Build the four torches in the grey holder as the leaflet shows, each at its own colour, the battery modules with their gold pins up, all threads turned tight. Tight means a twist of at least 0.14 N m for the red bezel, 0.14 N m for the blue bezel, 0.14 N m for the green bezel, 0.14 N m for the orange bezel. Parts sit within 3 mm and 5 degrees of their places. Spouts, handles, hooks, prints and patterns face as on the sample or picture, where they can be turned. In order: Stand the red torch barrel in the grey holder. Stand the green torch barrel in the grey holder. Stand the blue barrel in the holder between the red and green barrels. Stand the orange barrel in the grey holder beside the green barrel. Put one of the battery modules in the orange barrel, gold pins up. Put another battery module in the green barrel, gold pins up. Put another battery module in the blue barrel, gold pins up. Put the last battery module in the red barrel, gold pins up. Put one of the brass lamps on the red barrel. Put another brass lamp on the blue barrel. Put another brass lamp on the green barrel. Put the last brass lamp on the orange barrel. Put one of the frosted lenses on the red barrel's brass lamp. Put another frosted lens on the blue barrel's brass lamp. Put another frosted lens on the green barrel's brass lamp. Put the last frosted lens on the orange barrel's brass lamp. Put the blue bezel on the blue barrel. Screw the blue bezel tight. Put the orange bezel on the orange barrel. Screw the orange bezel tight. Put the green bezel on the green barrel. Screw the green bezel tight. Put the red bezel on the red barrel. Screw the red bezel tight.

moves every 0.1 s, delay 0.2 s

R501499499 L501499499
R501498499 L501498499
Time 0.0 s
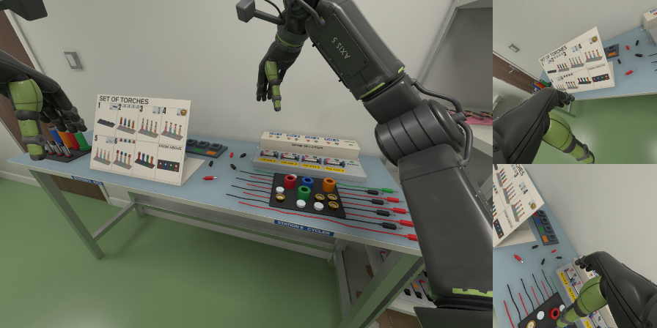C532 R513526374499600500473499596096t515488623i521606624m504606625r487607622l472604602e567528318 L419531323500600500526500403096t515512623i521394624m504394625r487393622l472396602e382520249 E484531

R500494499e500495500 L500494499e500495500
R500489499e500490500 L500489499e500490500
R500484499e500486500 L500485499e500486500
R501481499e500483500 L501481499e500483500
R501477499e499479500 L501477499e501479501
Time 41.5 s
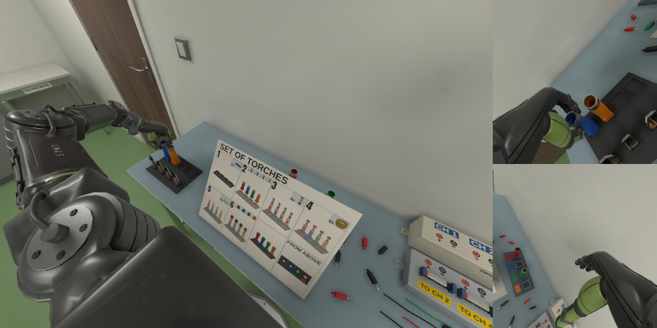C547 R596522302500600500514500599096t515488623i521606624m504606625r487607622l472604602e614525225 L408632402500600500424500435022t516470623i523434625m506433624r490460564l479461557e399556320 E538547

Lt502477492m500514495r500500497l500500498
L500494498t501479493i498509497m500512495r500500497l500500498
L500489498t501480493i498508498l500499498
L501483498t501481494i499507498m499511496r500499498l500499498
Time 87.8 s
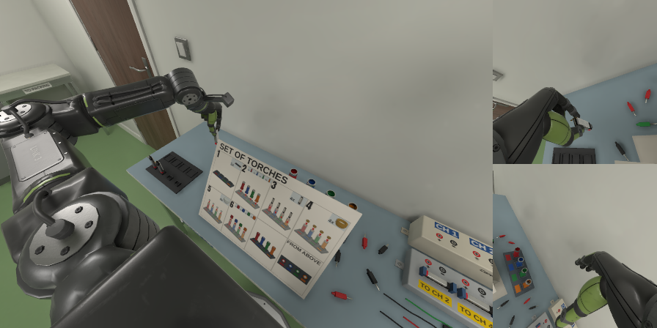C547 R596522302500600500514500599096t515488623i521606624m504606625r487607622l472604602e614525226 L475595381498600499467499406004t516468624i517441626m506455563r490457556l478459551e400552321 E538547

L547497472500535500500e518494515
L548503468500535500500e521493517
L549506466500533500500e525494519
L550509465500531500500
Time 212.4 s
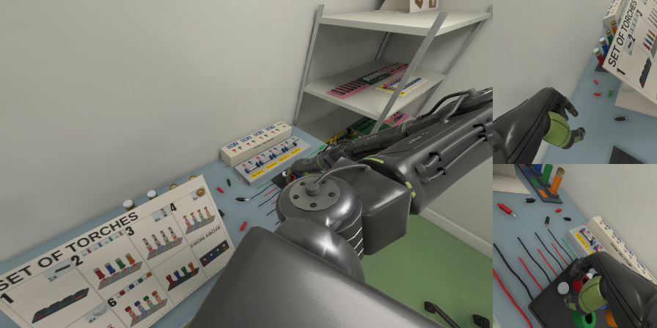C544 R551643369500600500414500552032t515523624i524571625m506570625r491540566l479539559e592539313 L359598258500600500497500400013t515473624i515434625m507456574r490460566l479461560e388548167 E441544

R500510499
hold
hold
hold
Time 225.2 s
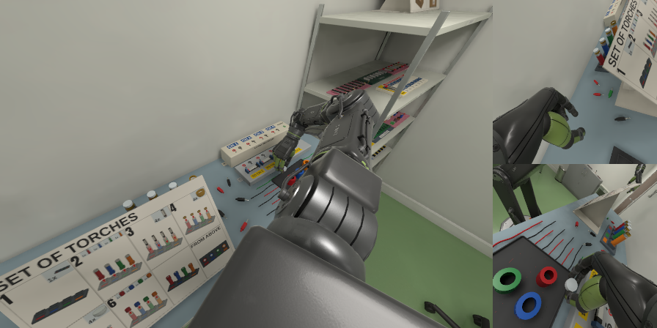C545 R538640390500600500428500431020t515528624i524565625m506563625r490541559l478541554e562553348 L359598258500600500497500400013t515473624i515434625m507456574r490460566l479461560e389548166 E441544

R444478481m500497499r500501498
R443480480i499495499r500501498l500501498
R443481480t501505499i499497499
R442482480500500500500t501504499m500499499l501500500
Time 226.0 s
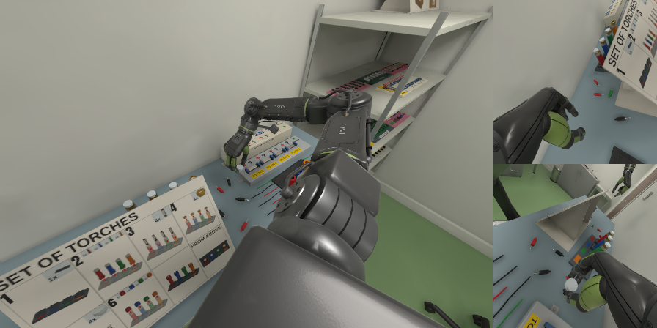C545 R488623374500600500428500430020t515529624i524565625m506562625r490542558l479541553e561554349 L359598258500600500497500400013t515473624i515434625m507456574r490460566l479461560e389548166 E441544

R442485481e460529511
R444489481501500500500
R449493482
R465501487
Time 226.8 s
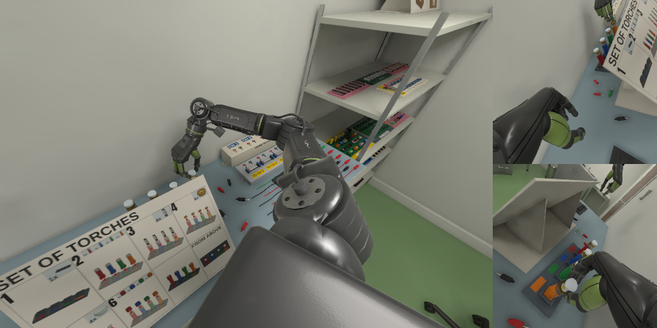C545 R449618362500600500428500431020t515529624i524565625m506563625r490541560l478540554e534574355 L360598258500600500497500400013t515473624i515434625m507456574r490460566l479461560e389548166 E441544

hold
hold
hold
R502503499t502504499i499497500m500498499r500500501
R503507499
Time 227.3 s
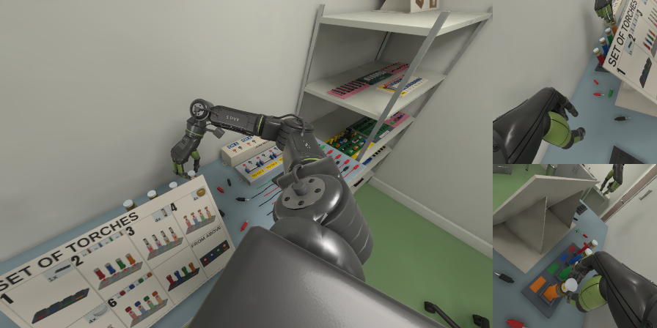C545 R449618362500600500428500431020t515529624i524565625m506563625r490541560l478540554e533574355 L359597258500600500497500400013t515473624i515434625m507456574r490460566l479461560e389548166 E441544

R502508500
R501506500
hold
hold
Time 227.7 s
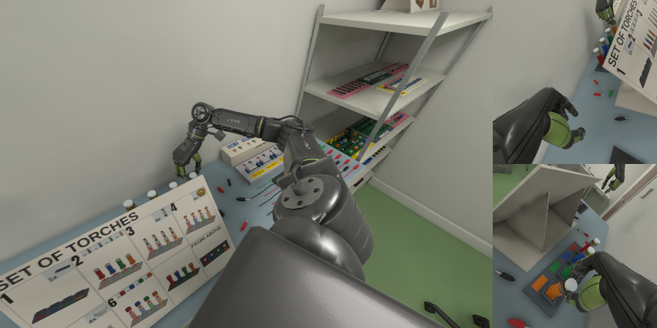C545 R449621362500600500428500431020t516528624i524565626m506562625r490541560l478540554e534575355 L359597258500600500497500400013t515473624i515434625m507456574r490460566l479461560e389548166 E441544

hold
Rt500502500i500498500m500499500
Rt500501500i500501500m500501500
Rt500498500i500502500m500502500
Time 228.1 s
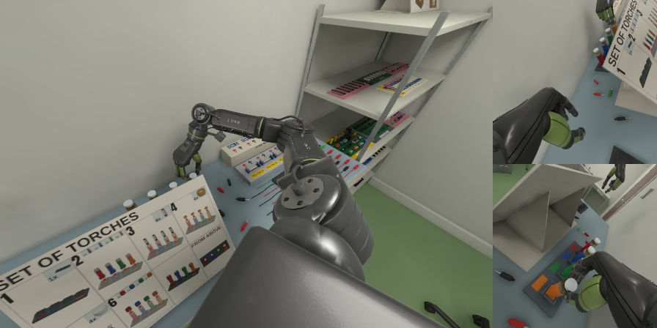C545 R449621362500600500428500431020t516528624i524565626m506562624r490541561l478540554e534575355 L359598258500600500497500400013t515473624i515434625m507456574r490460566l479461560e389548166 E441544

R501498499t500496500i500504500m500505500
R502489499500499500500t500489500i500510500m500512501r500500501l500500501
R507478500500497500500t499491500m500512501r500500502l500500502
R523472502500491500500l500500503
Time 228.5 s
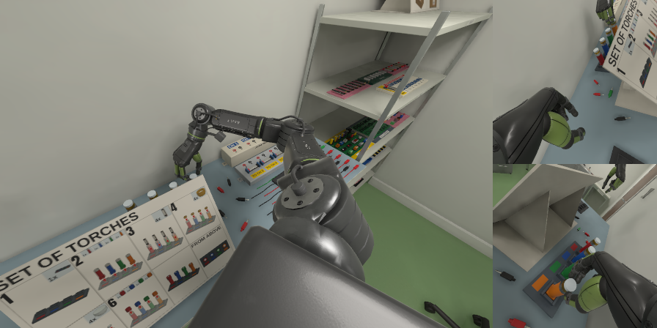C545 R450621362500600500428500431027t516525624i524568626m506566624r490541561l478540554e534575355 L359598258500600500497500400013t515473624i515434625m507456574r490460566l479461560e389548166 E441544

R541470505500484500500r500500502l500500502
R553477507500480500500r500500502l500500502
R559486507499480500500r500500502
R561502505499482500500l501500501
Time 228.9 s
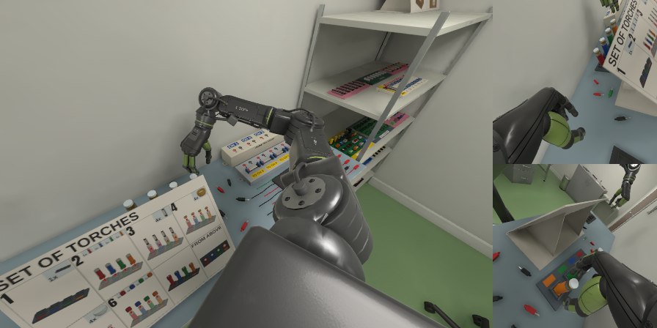C545 R462610364500600501441501419043t515517624i524576626m506576625r490541563l478540557e539570355 L360598258500600500497500400013t515473624i515434625m507456574r490460566l479461560e389548166 E441544

R560515503499483500500r500499501
R557526500499482500500r500499501l501499501
R553532498500480500500r500499501
R551535499500476499500
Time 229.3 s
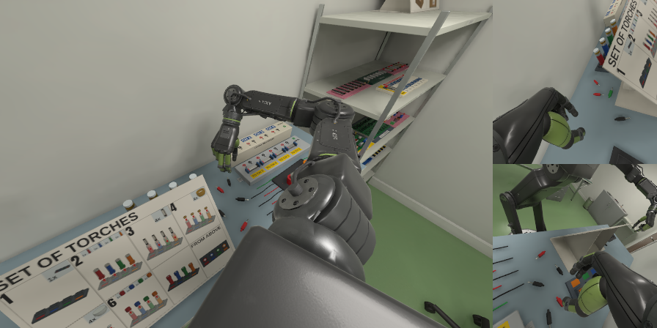C545 R488613366499600500465500406044t515517624i524576626m506576625r490541565l479540558e553561352 L359597258500600500497500400013t515473624i515434625m507456574r490460566l479461560e389548166 E441544

R549534502500472500500
R546529508500468500500
R542522514500465500500
R539516518500463500500
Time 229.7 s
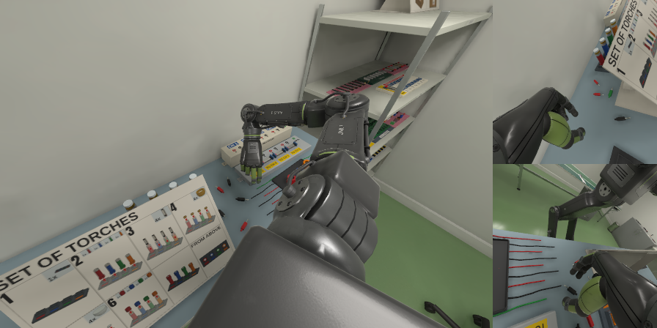C545 R510628367500600500504500400044t515517624i524576626m506576625r490540566l479539559e560555349 L359598258500600500497500400013t515473624i515434625m507456574r490460566l479461560e389548166 E441544

R535511520500464500500
R533507521500464500500
R533505521501464500500
R534503520501463500500
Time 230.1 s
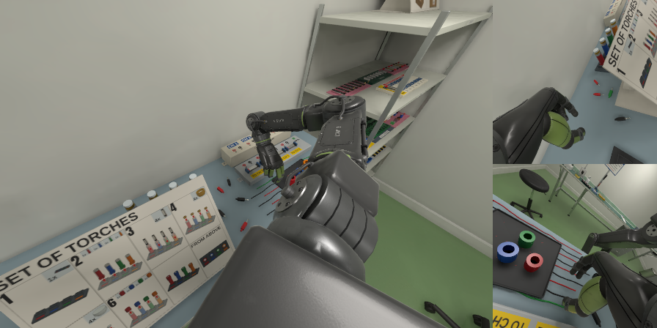C545 R527635375499600499555500416044t515517624i524576626m506576625r490540566l479539559e559557349 L359598258500600500497500400013t515473624i515434625m507456574r490460566l479461560e389548166 E441544

R533503519501463500500
R535503517500463500500
R536502516500464500500
R536502514501466500500
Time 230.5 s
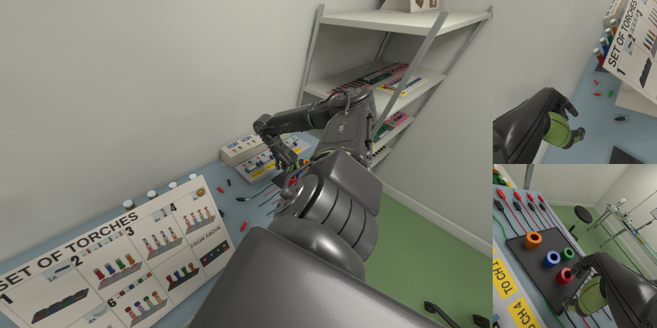C545 R542638384500600500591500459044t515517624i524576626m506576625r490540566l479539559e562552348 L359597258500600500497500400013t515473624i515434625m507456574r490460566l479461560e389548166 E441544

R533503511501469500500
R525505506500477500500
R515506503500487500500
R507504501500494500500
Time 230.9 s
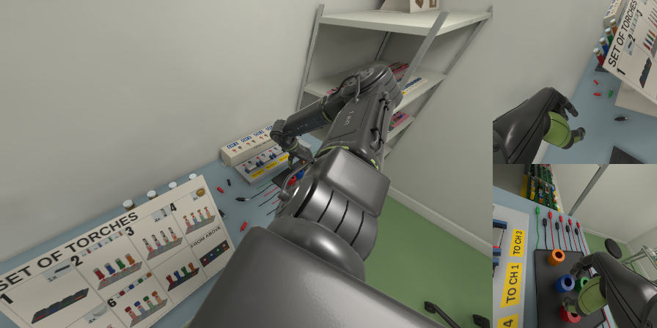C545 R557639391500600500600500507044t515517624i524576626m506576625r490540566l479539559e565540344 L359597258500600500497500400013t515473624i515434625m507456574r490460566l479461560e389548166 E441544

hold
hold
hold
R500507497
R499516495
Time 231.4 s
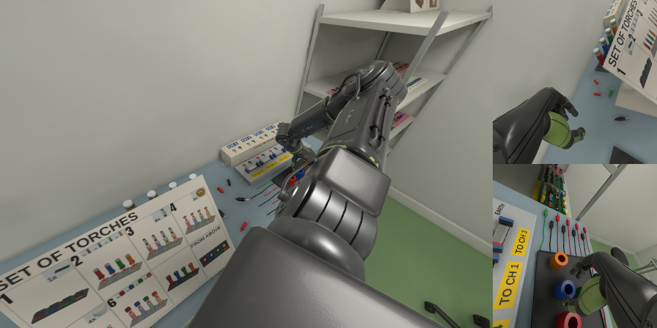C545 R560641391500600500599500516044t515517624i524576626m506576625r490540566l479539559e566538344 L359598258500600500497500400013t515473624i515434625m507456574r490460566l479461560e389548166 E441544

R499518496
R500513498
R501507499
hold
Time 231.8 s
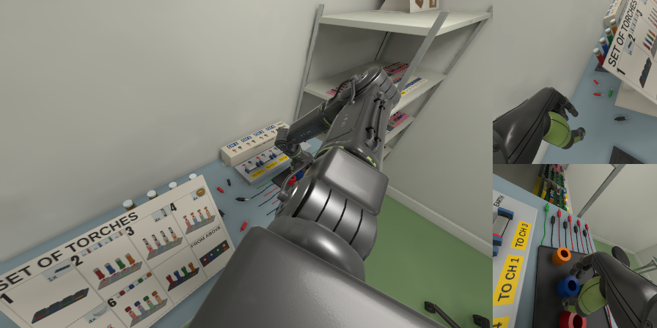C545 R559647390500600500599500516044t515517624i524576626m506576625r490540566l479539559e565542345 L359598258500600500497500400013t515473624i515434625m507456574r490460566l479461560e389548166 E441544

hold
hold
hold
Rt500505500i500494500m500495500
hold
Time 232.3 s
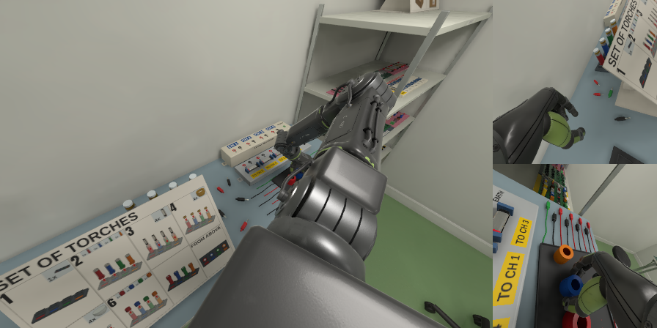C545 R559649390500600500599500515044t515517624i524576626m506576625r490540566l479539559e564544346 L359597258500600500497500400013t515473624i515434625m507456574r490460566l479461560e389548166 E441544

Rt500505500i500494500m500495500
Rt500501500i500498500m500499500
Rt500508499i499494499m500496499
R500498499t501516497i499491498m500493498r500500497l500500497
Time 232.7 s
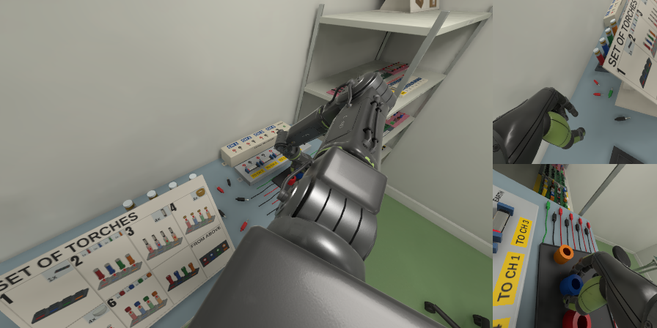C545 R559649390500600500599500515034t515522625i524570626m506571625r490540566l479539559e564544346 L359597258500600500497500400013t515473624i515434625m507456574r490460566l479461560e389548166 E441544

R500494499t501510498i499494498m500496499l501500497
R500489498t501510498i499492498m500496499r500500497
R500483498t501509498i499493499r500500497l501501498
R501480499l500500498
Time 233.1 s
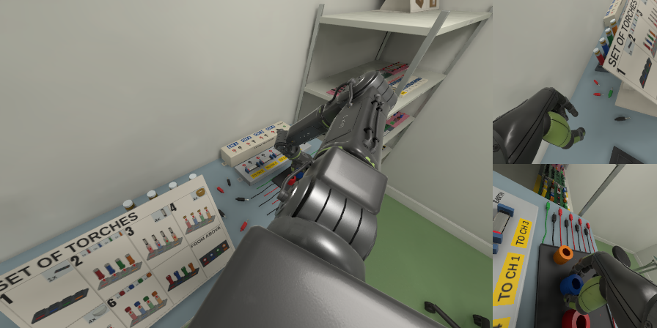C545 R559648390500600500599500515030t515523624i524569625m506569625r490540563l479539557e564543345 L359597258500600500497500400013t515473624i515434625m507456574r490460566l479461560e389548166 E441544

R500486499t501508499i499494499m500497500r500500497l500500498
R500495499t501506499i500495499m500498500l500500498
Rt501505499i500496499m500499500r500501498l500501499
Rt501505499r499502500
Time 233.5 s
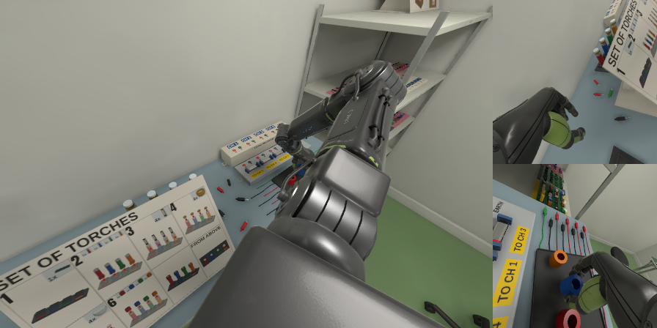C544 R559642390500600500599500515031t515523625i524569626m506568625r490540560l479540554e565538344 L359597258500600500497500400013t515473624i515434625m507456574r490460566l479461560e389548166 E441544

R500497499t501504499l500500501
R498487498500498500500t501503499i499497499m500500499r500500502l500500502e504494496
R493476496500495500500t501503500r500500502e507487492
R480469492500486500500t501505499r500500502l501500502e506480490
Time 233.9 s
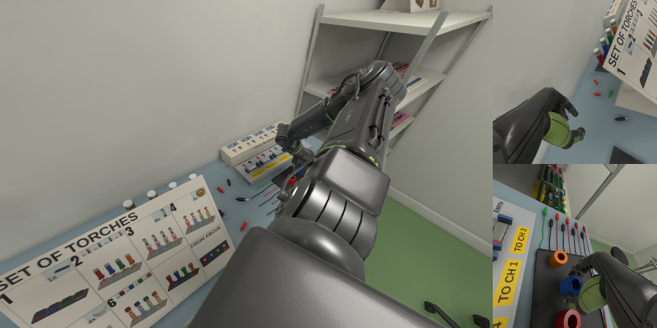C545 R559641390500600500599500516031t515522624i524569626m506569625r490541560l478540554e565538344 L359597258500600500497500400013t515473624i515434625m507456574r490460566l479461560e389548166 E441544

R464468488500476500500t501509499i499495499m500498500l501500500
R453475485500469500500t501511498i499494499m500496499r500501498l500500498
R447483484500466500500t501512498i499493499m500495499
R444486483499464500500r500500497l500501498
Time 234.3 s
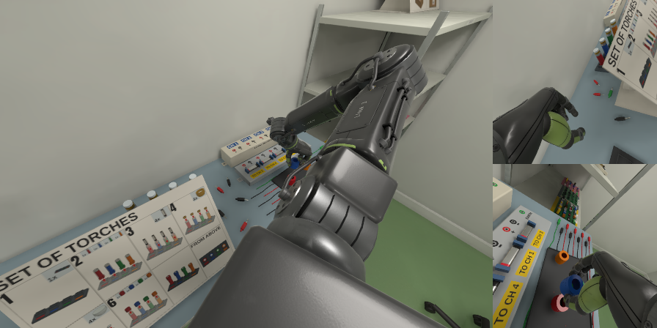C545 R547629387501600500591499542031t515523624i524569626m506569625r490541562l479540556e568531340 L359598258500600500497500400013t515473624i515434625m507456574r490460566l479461560e389548166 E441544

R443487483499465500500t501509498m500496499r500501497l500501498
R442487482500465501500t500507499i500495499m500498500
R442486481500466501500t500505499r500500499
R443486481500466500500t500504499i499496499m500499499r500499501l501500501
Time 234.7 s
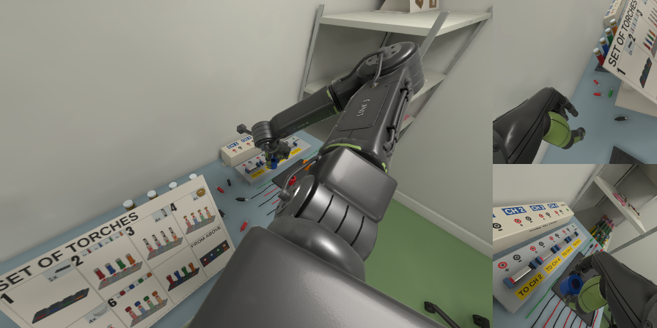C545 R522623380502600500556499583030t515523624i524569626m506568625r490543558l478541552e567530340 L359598258500600500497500400013t515473624i515434625m507456574r490460566l479461560e389548166 E441544

R443488480500466500500t501503499i499497499m500499499r500499502l501499502
R442490479499466501500r500499503l501499503
R442490479499465501500t501506499r500499503
R442490479500465500500t501510498i499495499m500497499r500500501l500500501
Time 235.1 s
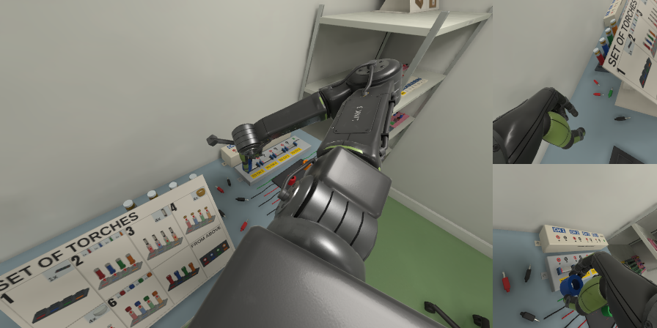C544 R496618372502600501507499600031t515522624i524568626m506568625r490542559l479541554e565537344 L359598258500600500497500400013t515473624i515434625m507456574r490460566l479461560e389548166 E441544

R443490478500465500500t501514498i499493499m500495499r500501498l500501498
R442490477500465501500i499492498e475555510
R443490477500465501500t501512498r500501497
R443490476501465501500t501509498i499493498m500496498r499501497l500501498
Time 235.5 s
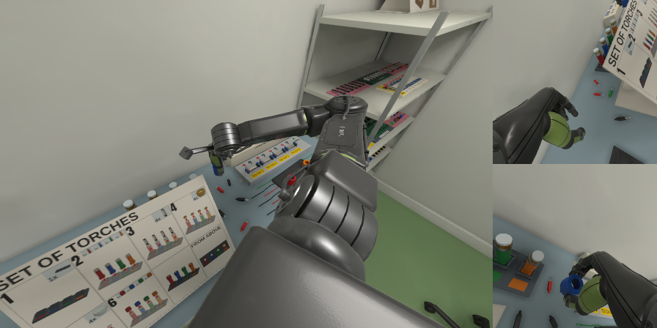C545 R471614363502600501455500589030t516523624i524569626m506568625r490542560l479541554e559557350 L359598258500600500497500400013t515473624i515434625m507456574r490460566l479461560e389548166 E441544

R443492475501464500500t500507499i499495499m500498499
R442495475500465500500t500505499i500496499r499500500
R443496476500466501500t500505499i500497499m500499500r500499502l501499501
R445498477500467501500t501504499r500499503l501498502
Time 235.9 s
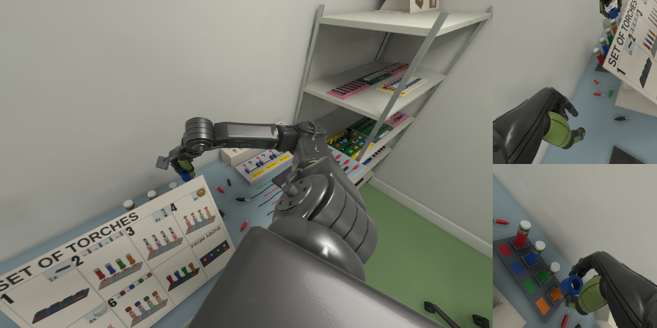C545 R445610353501600502416499554031t515522625i524568626m506568625r490543557l478542552e542577353 L359598258500600500497500400013t515473624i515434625m507456574r490460566l479461560e389548166 E441544

R451501480501470501500i499497500m500499500l501499503
R465506485501479501500t501507499i499496500
R481509492500488500500t501510498i499495499m500497499l500501500
R494507496r500501498l500500498
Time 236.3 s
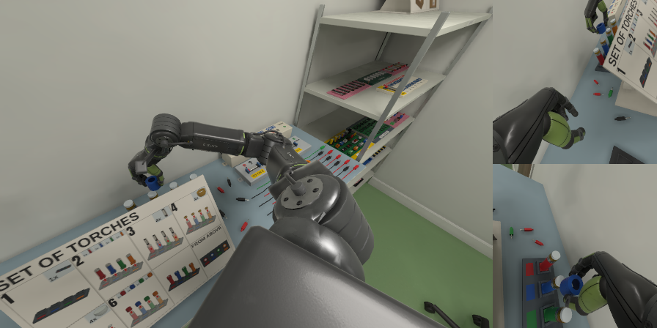C545 R422610344499600503401499511031t515522624i524569626m506568625r490542560l479540554e520585352 L360598258500600500497500400013t515473624i515434625m507456574r490460566l479461560e389548166 E441544

R500502499500499501500t500507499l500500498
R502500500t500506499
hold
Ri499496499m500498499l501500501
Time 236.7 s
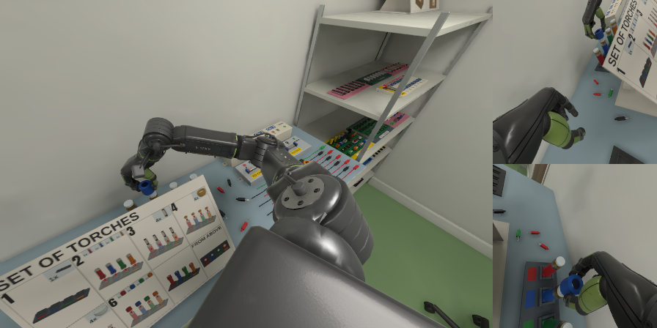C544 R418613342499600503400499503031t515523624i524569626m506568625r490542558l478541553e515587351 L360598258500600500497500400013t515473624i515434625m507456574r490460566l479461560e389548166 E441544

Rr500499501
hold
R502499500t501508499i500495499m500497499
Rt501509498r500501499l500501499
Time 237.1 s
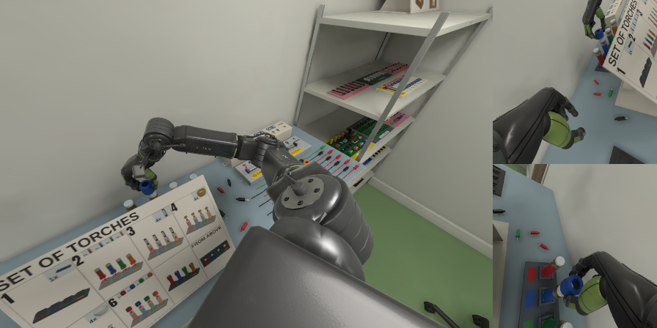C544 R418613343499600503400499504031t515522624i524569626m506568625r490542559l479541553e515587351 L360598258500600500497500400013t515473624i515434625m507456574r490460566l479461560e389548166 E441544

Rr500501498l500501498
hold
Rt501508499
Re500495502
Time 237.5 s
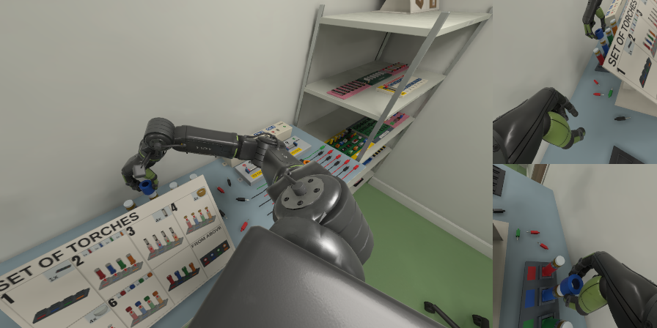C544 R418613343499600503400499504030t515523624i524569626m506568625r490543557l478542552e516587351 L360598258500600500497500400013t515473624i515434625m507456574r490460566l479461560e389548166 E441544

Re502484507
Re504476510
Re503475509
Rt501507499e503475508
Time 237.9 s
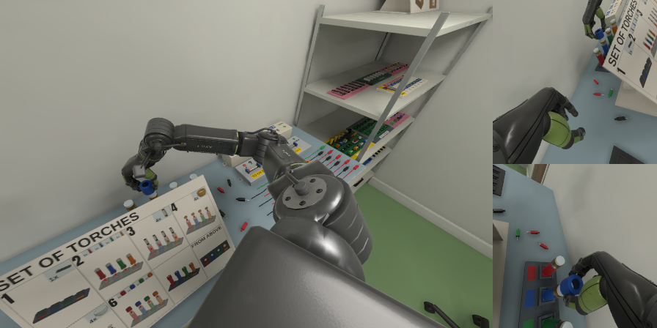C544 R418613343499600503400499504030t515523624i524569626m506568625r490543557l478542551e516583352 L360598258500600500497500400013t515473624i515434625m507456574r490460566l479461560e389548166 E441544

Rt501506499l500500501e501475507
Ri499496499m500498499r500500501l500499501e499478505
R501499499e498478504
Rm500498500r500499501l501499501e500477504
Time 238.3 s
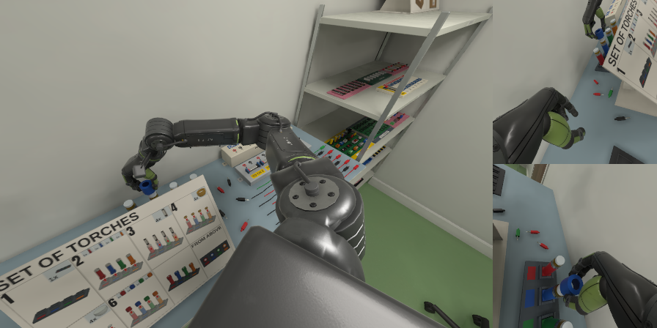C545 R418613343499600503400499504031t516523625i524569626m506568625r490543557l478542552e518572356 L360598258500600500497500400013t515473624i515434625m507456574r490460566l479461560e389548166 E441544

R502499499e499478503
Rt501508498i499495499e498479502
R501499500t501507499m500497499e495479501
Ri499496499e495478501
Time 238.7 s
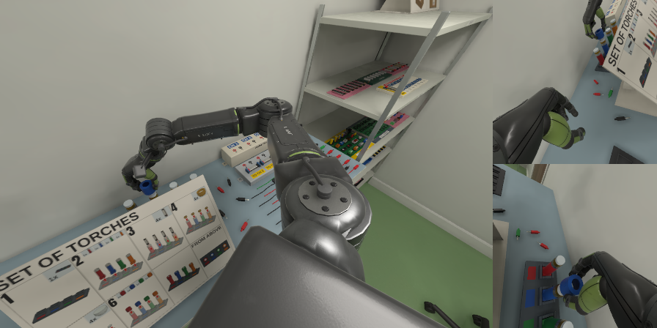C545 R419613343499600503400498503031t516523624i524569626m506568625r490542558l479540553e518562358 L360598258500600500497500400013t515473624i515434625m507456574r490460566l479461560e389548166 E441544

R501499499e495478500 Le499501503
Re495478499
Re493477498
R501499499e492477497
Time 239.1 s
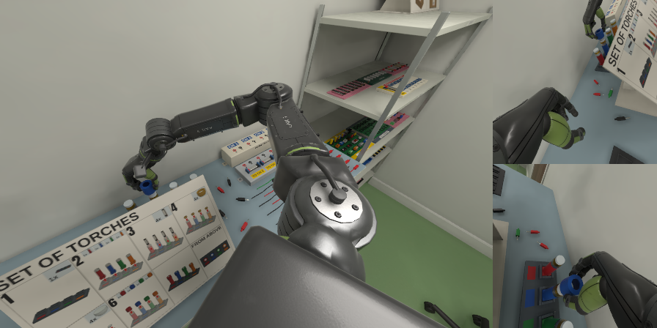C545 R419613343498600503400498503031t516522625i524569625m506568625r490542558l479540553e517553358 L360598258500600500497500400013t515473624i515434625m507456574r490460566l479461560e389548166 E441544

Re493479497
Rt500506499e492478496
Re489474494
R501499500500501499500e490479494
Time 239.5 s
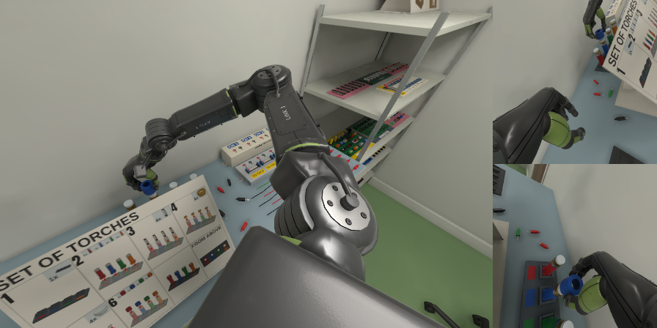C544 R418613343498600503400498503031t516522625i524569625m506568625r490542558l479540553e515543357 L360598258500600500497500400013t515473624i515434625m507456574r490460566l479461560e389548166 E441544

hold
hold
hold
hold
